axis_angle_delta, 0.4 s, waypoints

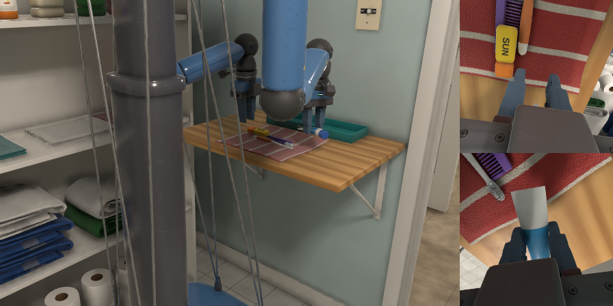R 387 -122 75, 0 -1 -100, 92 -39 0, 30. L 339 94 78, 4 0 -100, -100 5 -4, 28. Base. Camera -678 -745 447, 70 62 -35, 67 -74 1

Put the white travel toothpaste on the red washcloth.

right position: -0.3 8.6 -1.0; rotation: 0.03 0.00 1.00 18.8; gripper: 2.3
left position: -6.3 1.6 -0.6; rotation: -0.02 -1.00 0.04 2.3; gripper: 2.7
base: 0.0 0.0 0.0
